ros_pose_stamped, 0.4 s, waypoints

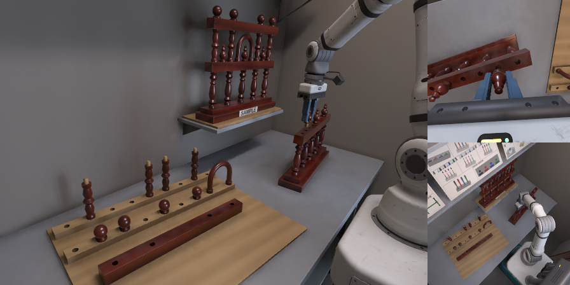R 431 -249 256, 0 0 -100, 13 99 0, 25. Base. Camera 94 684 494, 59 -72 -36, -76 -65 6
pose: {position: {x: 0.4311, y: -0.2488, z: 0.2555}, orientation: {x: -0.063, y: -0.998, z: -0.001, w: 0.001}}
gripper: {position: 0.0255}
base: {forward: 0.0000, left: 0.0000, turn_left: 0.000}

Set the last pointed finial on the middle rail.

pose: {position: {x: 0.4308, y: -0.2490, z: 0.2342}, orientation: {x: -0.063, y: -0.998, z: -0.002, w: 0.000}}
gripper: {position: 0.0000}
